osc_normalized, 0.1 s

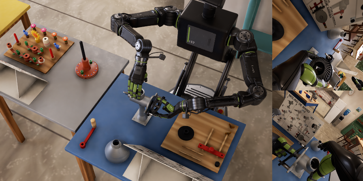R 551 -122 1068, 0 6 -100, 99 14 1, 96, tips 15 -12 123, 21 106 124, 4 106 125, -13 107 122, -28 104 102. L 550 -36 971, 4 -100 6, -31 5 95, 82, tips 16 1 125, 24 -98 127, 6 -94 126, -10 -43 56, -22 -42 51. Base. Camera 1481 427 2475, -51 -32 -80, -49 87 -3

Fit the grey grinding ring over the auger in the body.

[0.000, 0.003, 0.000, 0.000, 0.000, 0.000, -1.00, 0.000, 0.000, 0.000, 0.000, 0.000, 0.000, 0.000, 0.000, 0.000, 0.000, 0.000, 0.000, 0.000, 0.000, 0.000, -0.001, -0.021, -0.001, -0.001, -0.006, 0.001, -0.37, 0.000, 0.000, 0.000, 0.000, 0.000, 0.000, 0.000, 0.000, 0.000, 0.000, 0.000, 0.000, 0.000, 0.000, 0.000, 0.000, 0.000, 0.000]
